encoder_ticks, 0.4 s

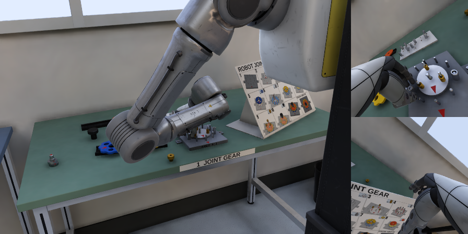R joints 47 89 -38 114 -108 66 -137, 559 -359 353, 0 0 -100, 100 0 0, 104, tips 9 -10 133, 25 112 135, 7 113 135, -11 113 131. L joints 14 37 -61 120 -10 -88 84, 481 175 42, 5 2 -100, -96 -26 -6, 21, tips 15 -31 134, 26 -67 135, 7 -69 135, -11 -45 63. Torso joints 882. Base. Camera -458 552 514, 88 -30 -37, -35 -94 -5
2583,3057,1617,3349,823,2795,486,104,9,-10,133,25,112,135,7,113,135,-11,113,131,2209,2472,1355,3419,1929,1045,3007,21,15,-31,134,26,-67,135,7,-69,135,-11,-45,63,882,0,0,2048

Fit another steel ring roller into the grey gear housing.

2583,3055,1616,3347,823,2795,485,104,9,-10,133,25,112,135,7,113,135,-11,113,131,2311,2521,1392,3413,2107,1125,2881,23,15,-31,134,25,-71,136,7,-70,135,-11,-43,70,882,0,0,2048
